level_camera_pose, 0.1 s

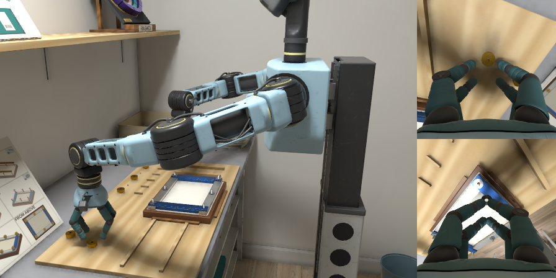R -87 474 1293, 3 100 -3, 85 -1 52, 2, tips 18 -9 131, 19 9 132, -19 6 130, -19 -6 130. L -305 536 932, 0 100 0, -100 0 -5, 35, tips 18 25 131, 19 -26 131, -19 -25 131, -19 25 131. Base. Camera 1403, 0 29 96, 100 0 0
R478619573503600497585499552002t500500500i500500500m500500500r500500500 L424634483500600500400500495035t500500500i500500500m500500500r500500500 B500500500

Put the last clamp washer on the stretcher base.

R486619556504600497571500570000t500510496i500485493m500489495r500511495 L424634483500600500400500495034
